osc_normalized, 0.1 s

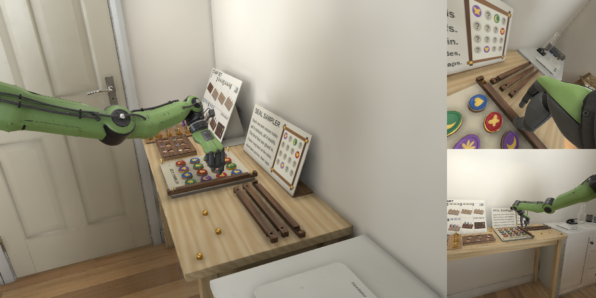R 364 -695 68, 0 -1 -100, -83 -55 1, 13, tips 15 27 124, 15 67 125, 7 43 72, -10 40 65. Base. Camera -645 -731 561, 92 1 -39, -2 -100 -7

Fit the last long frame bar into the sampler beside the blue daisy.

[0.008, -0.015, 0.002, 0.024, 0.022, 0.096, 0.73, 0.000, 0.000, 0.000, 0.000, 0.000, 0.000, 0.000, 0.001, 0.008, 0.000, 0.000, 0.000, 0.000, 0.000, 0.000]
